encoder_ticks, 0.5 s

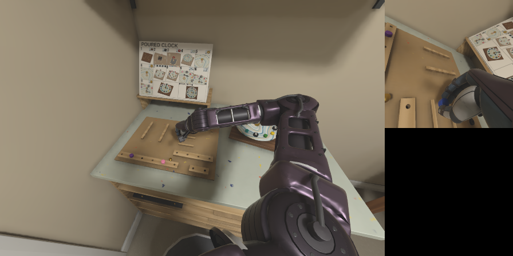R joints 93 70 -107 125 45 -56 67, 478 -231 87, 7 1 -100, 100 7 7, 10, tips 13 28 104, 19 51 105, 6 50 105, -8 36 47, -19 35 42. Torso joints 604. Base. Head -34 44. Camera 119 -49 530, 60 -40 -69, -56 -83 0
3110,2846,834,3470,2558,1408,2813,10,13,28,104,19,51,105,6,50,105,-8,36,47,-19,35,42,604,0,0,2048,1663,2544

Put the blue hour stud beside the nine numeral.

3117,3061,840,3387,2733,1552,2478,0,14,45,98,18,43,102,5,42,101,-8,35,47,-18,35,42,604,0,0,2048,1663,2544
